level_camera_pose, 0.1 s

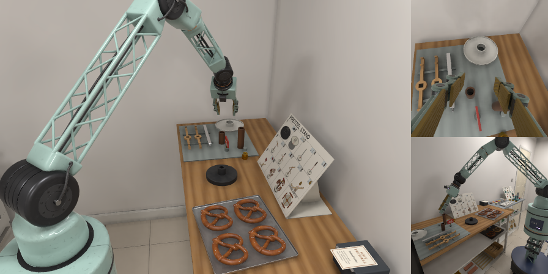R 101 650 1524, 10 82 56, 98 0 -18, 72. Base. Camera 862, -1 47 88, 100 2 0
R525662631510582556598500482072 B500500500

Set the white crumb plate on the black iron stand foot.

R527669643512580558598500480072
